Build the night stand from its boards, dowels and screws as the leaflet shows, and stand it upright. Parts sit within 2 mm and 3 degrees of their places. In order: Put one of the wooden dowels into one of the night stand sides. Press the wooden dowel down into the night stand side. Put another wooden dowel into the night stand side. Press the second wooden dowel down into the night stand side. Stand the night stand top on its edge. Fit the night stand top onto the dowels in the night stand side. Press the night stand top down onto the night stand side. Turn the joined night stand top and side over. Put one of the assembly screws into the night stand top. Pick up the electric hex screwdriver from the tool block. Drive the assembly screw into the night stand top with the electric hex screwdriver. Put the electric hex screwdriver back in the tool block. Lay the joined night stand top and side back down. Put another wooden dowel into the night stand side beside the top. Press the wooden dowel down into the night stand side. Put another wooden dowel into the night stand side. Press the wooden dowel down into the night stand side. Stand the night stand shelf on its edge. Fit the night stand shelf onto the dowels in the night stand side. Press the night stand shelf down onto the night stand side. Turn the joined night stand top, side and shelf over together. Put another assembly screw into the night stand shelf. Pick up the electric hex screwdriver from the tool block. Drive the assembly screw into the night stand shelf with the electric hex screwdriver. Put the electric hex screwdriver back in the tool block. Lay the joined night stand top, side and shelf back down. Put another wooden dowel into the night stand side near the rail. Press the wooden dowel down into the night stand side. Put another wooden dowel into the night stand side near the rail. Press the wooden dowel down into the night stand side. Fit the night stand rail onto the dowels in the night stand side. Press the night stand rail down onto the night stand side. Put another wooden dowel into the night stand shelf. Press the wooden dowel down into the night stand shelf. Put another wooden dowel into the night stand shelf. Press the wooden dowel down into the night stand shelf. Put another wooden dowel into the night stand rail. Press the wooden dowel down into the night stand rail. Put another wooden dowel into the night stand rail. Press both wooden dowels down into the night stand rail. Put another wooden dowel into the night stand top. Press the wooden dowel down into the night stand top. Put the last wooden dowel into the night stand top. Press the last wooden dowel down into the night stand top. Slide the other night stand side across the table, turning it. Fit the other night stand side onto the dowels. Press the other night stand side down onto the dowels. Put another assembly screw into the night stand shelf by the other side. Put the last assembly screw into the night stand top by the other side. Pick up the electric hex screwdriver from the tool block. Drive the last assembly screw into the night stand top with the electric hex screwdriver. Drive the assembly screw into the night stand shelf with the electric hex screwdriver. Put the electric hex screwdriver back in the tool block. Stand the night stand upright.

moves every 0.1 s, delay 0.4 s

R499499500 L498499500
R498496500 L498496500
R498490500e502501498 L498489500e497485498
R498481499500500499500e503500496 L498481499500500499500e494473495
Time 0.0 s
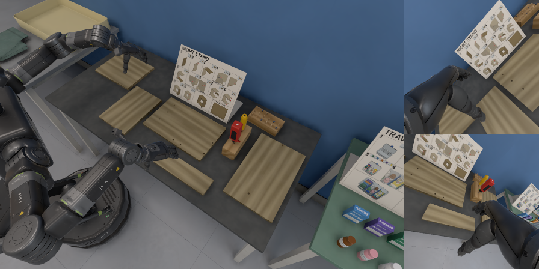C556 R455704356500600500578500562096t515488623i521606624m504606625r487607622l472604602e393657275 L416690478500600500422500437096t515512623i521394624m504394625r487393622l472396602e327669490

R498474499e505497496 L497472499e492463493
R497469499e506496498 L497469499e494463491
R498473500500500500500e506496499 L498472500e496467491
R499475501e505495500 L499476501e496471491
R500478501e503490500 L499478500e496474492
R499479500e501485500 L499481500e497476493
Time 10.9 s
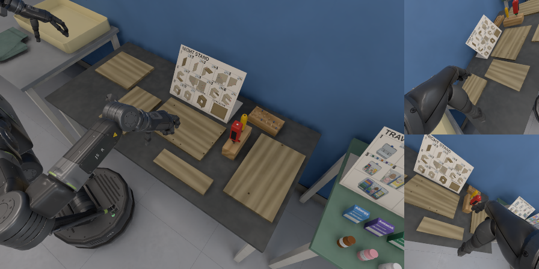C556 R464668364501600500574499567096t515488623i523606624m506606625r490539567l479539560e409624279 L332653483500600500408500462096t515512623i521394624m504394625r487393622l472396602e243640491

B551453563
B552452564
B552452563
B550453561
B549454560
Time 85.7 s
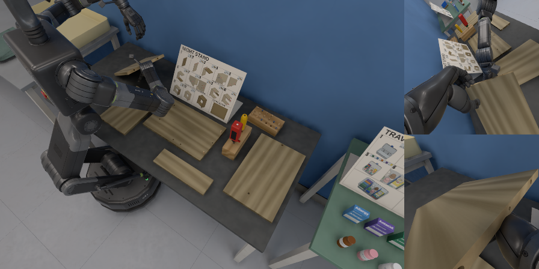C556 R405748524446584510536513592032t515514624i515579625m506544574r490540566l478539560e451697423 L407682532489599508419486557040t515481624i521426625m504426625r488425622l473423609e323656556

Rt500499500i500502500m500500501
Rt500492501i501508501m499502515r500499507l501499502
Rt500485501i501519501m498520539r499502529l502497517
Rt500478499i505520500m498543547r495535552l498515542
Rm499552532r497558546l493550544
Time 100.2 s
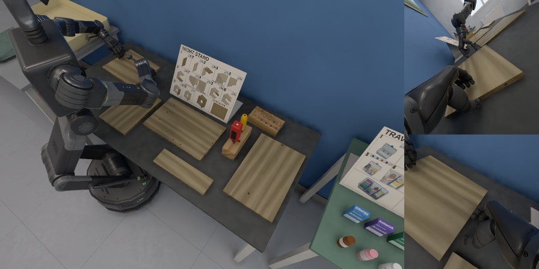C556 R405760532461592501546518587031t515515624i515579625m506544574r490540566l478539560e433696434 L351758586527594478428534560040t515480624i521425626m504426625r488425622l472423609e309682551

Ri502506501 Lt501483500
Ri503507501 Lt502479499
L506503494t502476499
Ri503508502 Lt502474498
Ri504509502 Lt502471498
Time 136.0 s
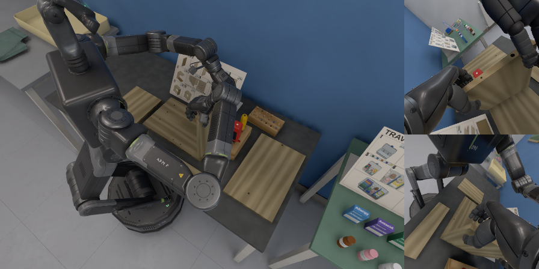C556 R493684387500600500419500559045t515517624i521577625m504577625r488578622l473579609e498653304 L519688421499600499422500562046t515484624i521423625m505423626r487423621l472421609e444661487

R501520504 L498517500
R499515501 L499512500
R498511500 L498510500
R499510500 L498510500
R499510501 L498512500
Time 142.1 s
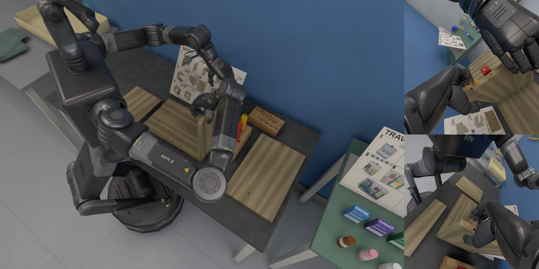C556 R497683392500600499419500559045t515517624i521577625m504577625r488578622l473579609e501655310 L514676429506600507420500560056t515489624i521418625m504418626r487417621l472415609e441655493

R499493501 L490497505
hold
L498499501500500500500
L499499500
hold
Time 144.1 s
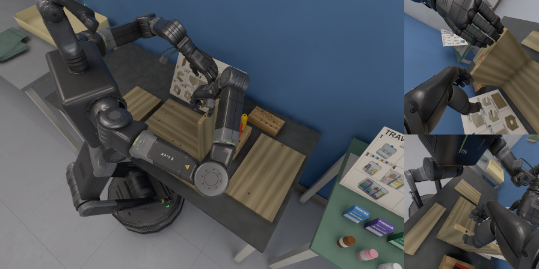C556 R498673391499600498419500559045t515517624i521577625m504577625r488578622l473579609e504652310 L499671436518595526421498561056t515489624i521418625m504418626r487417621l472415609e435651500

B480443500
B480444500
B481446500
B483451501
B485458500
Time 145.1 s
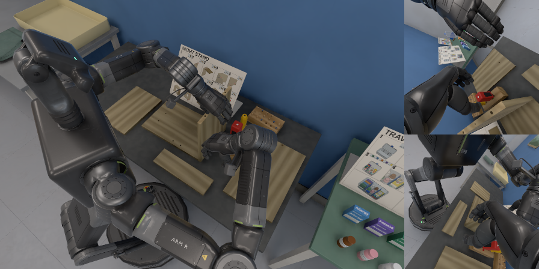C556 R509673336499600499419500559045t515517624i521577625m504577625r488578622l473579609e514652258 L510671381517595527421497561056t515489624i521418625m504418626r487417621l472415609e445651448

hold
hold
hold
hold
hold
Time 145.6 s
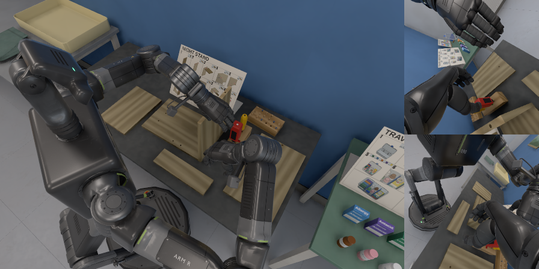C556 R509673331499600499419500559045t515517624i521577625m504577625r488578622l473579609e516652251 L511671376518595527421497561056t515489624i521418625m504418626r487417621l472415609e446651442

hold
hold
hold
hold
R499505500 L487502499503500499500
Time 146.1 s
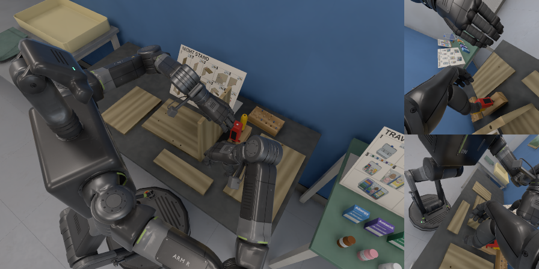C556 R510673330499600499419500559045t515517624i521577625m504577625r488578622l473579609e515652251 L511671375517595527421497561056t515489624i521418625m504418626r487417621l472415609e446651441

R499513501501500499500 L474507498507499498500
R500522501 L462519496513500497500
R500527501502500499500 L459532494517500495500
R501530501502500499500 L464545494519501494500
R502531501502500498500 L472552494518502493500
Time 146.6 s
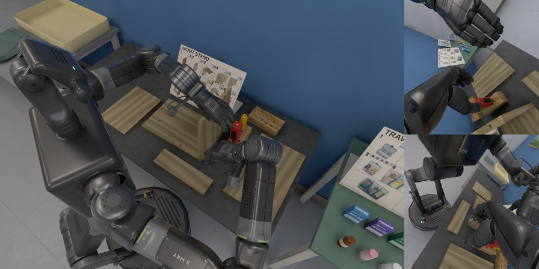C556 R510673330499600499419500559045t515517624i521577625m504577625r488578622l473579609e515652251 L510672375518594528421497561056t515489624i521418625m504418626r487417621l472415609e446651441

R502531501502500498500 L481556496518503492500
R501531502 L486559499517504491500
R501528502502500499500 L491557503516504490500e503523489
R501524502502500499500 L494554507515504490500
R501521501 L497547510512504490500
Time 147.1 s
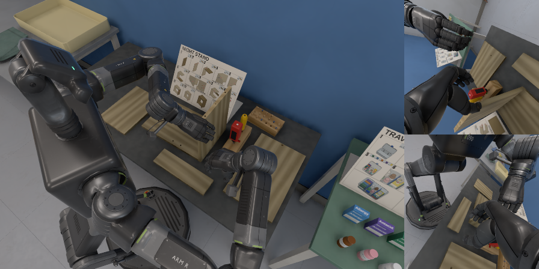C556 R511686331501600501419500559045t515517624i521577625m504577625r488578622l473579609e513657248 L494688374526582551421488560056t515489624i521418625m504418626r487417621l472415609e446655440

R500519501501500499500 L497540511510504491500
R500515501501500499500 L498528511507503493500
R499510501 L498519509504502495500
R500505500 L499509505502501497500
hold
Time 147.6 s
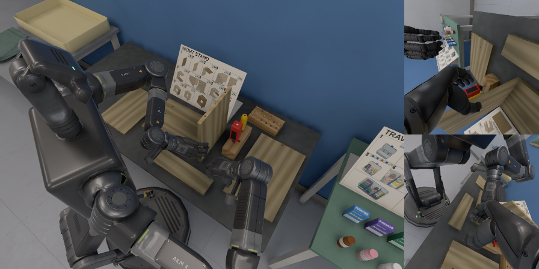C556 R512700331502600504419499559045t515517624i521577625m504577625r488578622l473579609e511661246 L491713376541561568422485561056t515489624i521418625m504418626r487417621l472415609e447666436

hold
hold
hold
hold
hold
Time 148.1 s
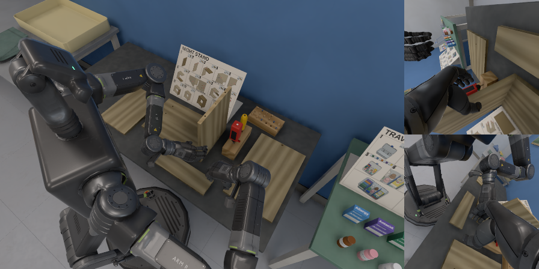C556 R512705331503600505419499559045t515517624i521577625m504577625r488578622l473579609e510662245 L491722380548553570423487562056t515489624i521418625m504418626r487417621l472415609e445671436

R499498501
hold
hold
R499499501
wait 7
L501502504e500497501
L503505509e498496504
L507509514500499500500
L508511516
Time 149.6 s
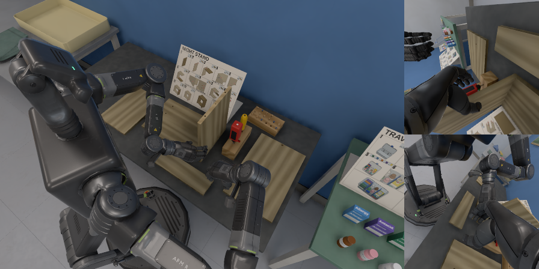C556 R512705332503600505419499559045t515517624i521577625m504577625r488578622l473579609e510662246 L491722380548553570423487562056t515489624i521418625m504418626r487417621l472415609e445671436

L509511516
L508509515
L507508513
L506507512
L505506510
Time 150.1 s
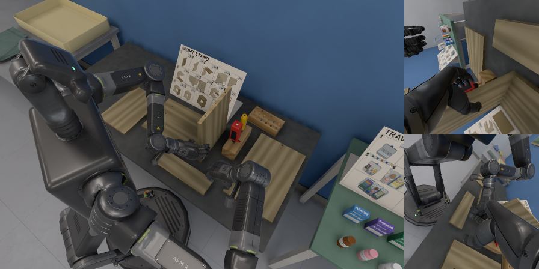C556 R512705332503600505419499559045t515517624i521577625m504577625r488578622l473579609e510663246 L494726385547553571422487562056t515489624i521418625m504418626r487417621l472415609e443670439

L503505507
L501502504
hold
hold
L499499500
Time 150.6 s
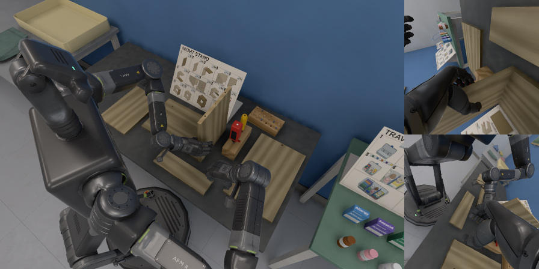C556 R512705332503600505419499559045t515517624i521577625m504577625r488578622l473579609e510663246 L497730390547553571422487562056t515489624i521418625m504418626r487417621l472415609e440670442

hold
Lt500495500i500505500m500505500r500505500l500504500
hold
Lt500495500i500505500m500505500r500505500l500504500
Lt500496500i500505500m500506500r500505500l500504500
Lt500496500m500505500r500505500
Lt500496500i500504500m500506500r500505500l500504500
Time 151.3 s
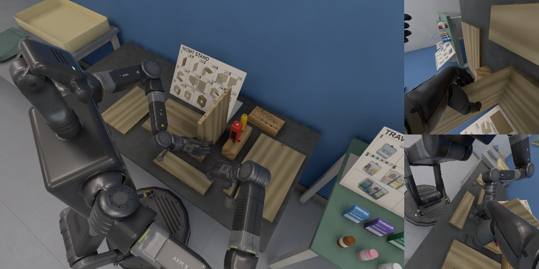C556 R512705332503600505419499559045t515517624i521577625m504577625r488578622l473579609e510663246 L498730391547553571422487562051t515486624i521421625m504420626r487420621l472418610e439670442

Lt500496500i500504500m500506500r500505500l500504500
Lt500496500i500504500m500506500r500505500l500504500
Lt500496500i500504500m500506500r500504500l500504500
Lt500496500i500504500m500506500r500504500l500504500
Lt500496500i500504500m500506500r500504500l501505500
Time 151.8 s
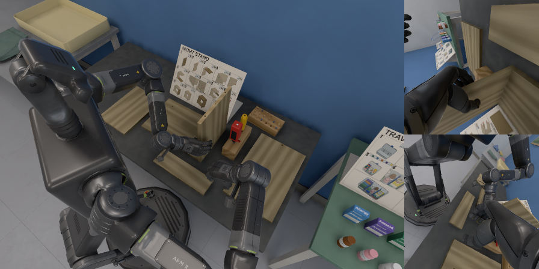C556 R512705332503600505419499559045t515517624i521577625m504577625r488578622l473579609e510663246 L498730391547553571422487562037t515480624i521427625m504429626r488428621l472423610e439670442

Lt500495500i500504500m500506500r500504500l501505500
Lt500495500i500504500m500506500r500504500l500505500
Lt500495500i500504501m500506500r500504500l500505500
Lt500495500i500504500m500501499r500504500l500506500
Lt500495500i500505500r500505500l500506500
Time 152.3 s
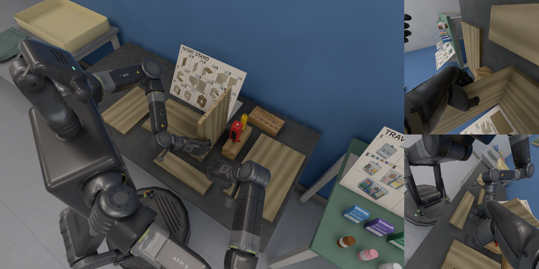C556 R512705332503600505419499559045t515517624i521577625m504577625r488578622l473579609e510663246 L498730391547553571422487562023t515474624i521434625m504438626r488434621l472430610e439670442

Lt500497500i500507500r500505500l500506500
Lt500494498i500504499m500505499r500507500l500506500
Lt501484494i499509496m500508497
Lt502474489i499514493m500510496r500503499
Lt502473489i499515494r501505498
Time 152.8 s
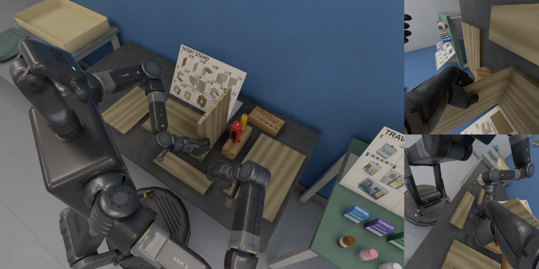C556 R512705332503600505419499559045t515517624i521577625m504577625r488578622l473579609e510663246 L498730391547553571422487562014t515468625i521439626m504441626r488441621l472439610e440670442

Ll500501500
Li499515494m501510496
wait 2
L498499495
L496499489e507502493
L495499484499501500500
L494498481499502500500
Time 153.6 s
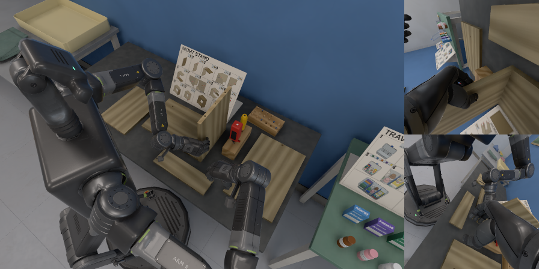C556 R512705332503600505419499559045t515517624i521577625m504577625r488578622l473579609e510663246 L498730391547553571423486562010t516466624i520440625m504442626r488445622l472445610e440670442

L495498481
L496498482500502500500t502472488i500513495m500508496
L497498487
hold
hold
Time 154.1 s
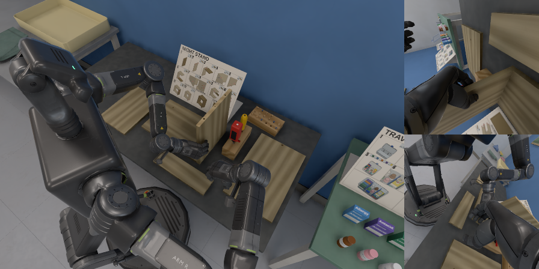C556 R512705332503600505419499558045t515517624i521577625m504577625r488578622l473579609e510662246 L496730386547553570423486562010t516467624i520441625m504443626r488445622l472445610e442671440

hold
L500494499
L502489502498500500500
L506481506497500500500
L510474512497500501500e497477514
Re501496500 L513467518496500502500t496473489r500505498e494469518
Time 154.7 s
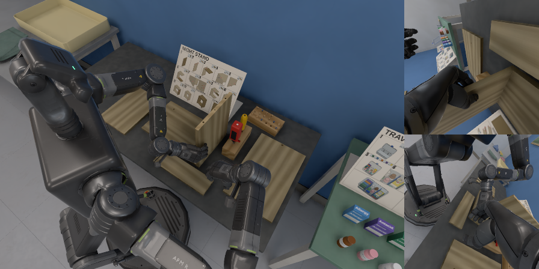C556 R512705332503600505419499559045t515517624i521577625m504577625r488578622l473579609e510662246 L496730383548553570424486563010t516467624i520441625m504443625r488445622l472445610e443672437

L516463523495500503500e490464521
L519459527495499502500
L520461529495499502500t494474489
L521466530495500503500
L522470531495500503500
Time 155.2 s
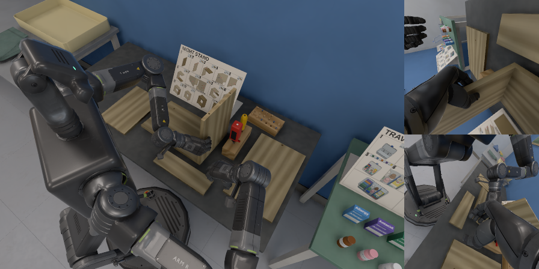C556 R513705332503600505419499559045t515517624i521577625m504577625r488578622l473579609e510662245 L500722388547558567425486564010t520466624i520441625m504443626r487445622l472445610e442665442

L523472533495500503500t494474488i500513495r501506497e485473512
L524476535495499503500e487475510
L525478537496499503500t493474488e488478508
L525482537496500503500e491481505
L526485538495500503500e494484503
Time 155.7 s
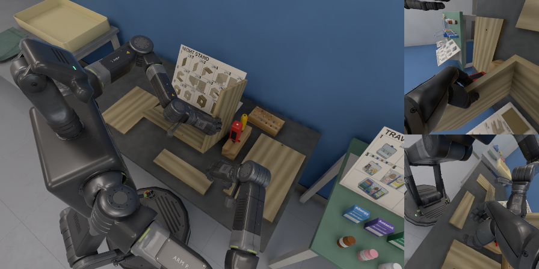C556 R513705332503600505419499559045t515517624i521577625m504577625r488578622l473579609e510661245 L511707402543566562425487565010t519466624i520441625m504443626r487445622l472445610e434650452

L526488538495500503500e499487500
L526492538495500503500t493475489e502489498
L526495538495500503500e505491496
L527499539495500503500e509496494
L527504538495500503500e513502492
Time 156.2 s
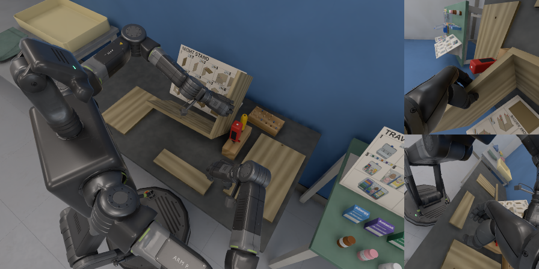C556 R512705332503600505419499559045t515517624i521577625m504577625r488578622l473579609e510661245 L524700419538574556426488566010t517466624i520440625m504442626r487446622l472445610e429640455

L527509536496500503500e517510490
R500499500 L527513535496500503500e520518488
L527517533495501504500i500512496m501506498r501504498e521528485
L525520531495501504500e526531480
L520520530497500503500
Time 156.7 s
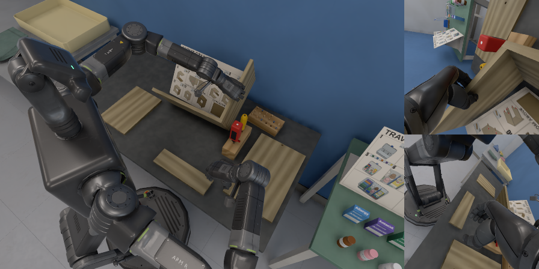C556 R512705332503600505419500558045t515517624i521577625m504577625r488578622l473579609e510661245 L537699438533580550426489566010t515467624i520441625m504444625r487447621l472445610e432636453

L512513519498500502500
L506504511t499473489m500509495
L502498506500501500500
L501499503
L500499501500500500500t500474489i500514495m500509496
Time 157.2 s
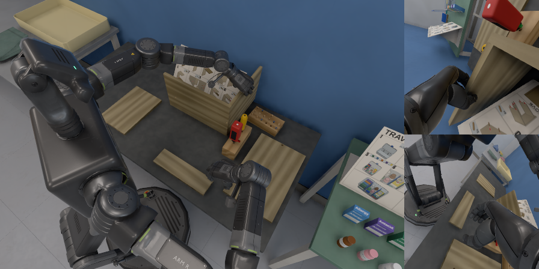C556 R513705332503600505419499559045t515517624i521577625m504577625r488578622l473579609e510661245 L549708453528586543427490567011t512467624i521440625m505442627r487445622l472445610e442648445

hold
hold
Lt501473489i499513495
hold
hold
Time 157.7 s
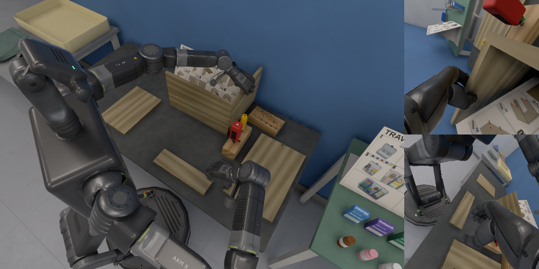C556 R512705332503600505419499559045t515517624i521577625m504577625r488578622l473579609e510661245 L551709456528586542427490568011t513467624i521440625m504442626r487445621l472445610e446651441

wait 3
L499502500t500485495i499507498m500505498r501503499
Lt500499500i500501500m500501500r500501500
Lt500501500i500499500m500499500r500499500l500499500
Lt500501500i500498500m500498500r500498500l500498500
Lt499501500i500498500m500497500r500497500l500497500
Lt500502500i500497500m500497500r500497500l500496500
Lt500507500i500493500m500490500r500489500l500491500
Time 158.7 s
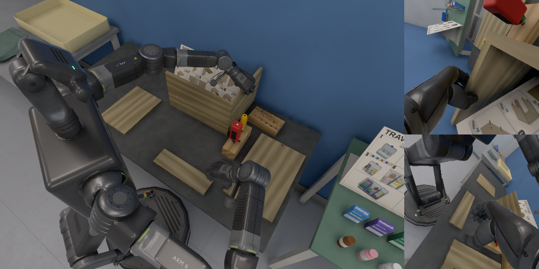C556 R512705332503600505419499559045t515517624i521577625m504577625r488578622l473579609e510661245 L551709456529586543427491568013t514469624i522440626m504442626r487445622l472445610e446652441

Lt501509500i500491500m500489499r500486500l500485500
Lt501506500l500489500
Lt501502500l500492499
Li499499500r500498500
hold
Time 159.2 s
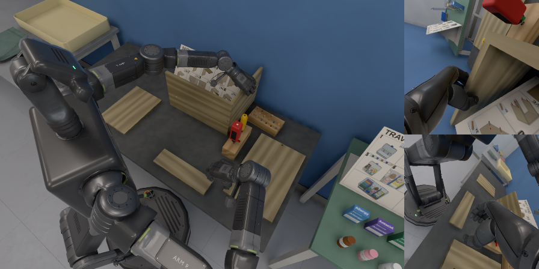C556 R513705332503600505419499559045t515517624i521577625m504577625r488578622l473579609e510661245 L551710456528586543427490568025t514474624i522434625m504435626r487437622l472437610e446652441

hold
hold
R508500493500503500500 L496492497
R518501484500507500500 L494484493
R531502473500512500500 L491475489
R538502467499515501500 L488471485
